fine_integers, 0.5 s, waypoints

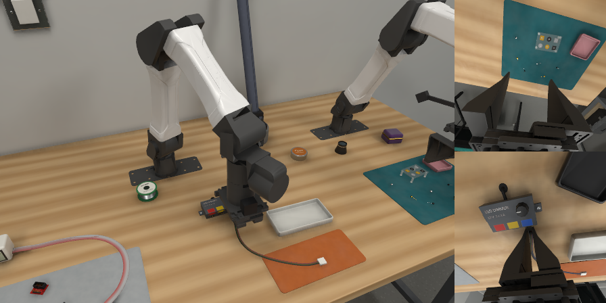R 294 -193 12, 1 0 -100, 0 100 0, 9. L 397 295 121, -2 -3 -100, -2 100 -3, 75. Camera 768 -393 552, -76 30 -58, 37 93 0
29375,-19286,1210,-39,31280,-56,879,39681,29452,12080,306,-31229,510,7500

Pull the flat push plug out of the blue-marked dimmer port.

34591,-18249,1684,100,29272,365,0,39683,29449,12080,304,-31230,509,7500
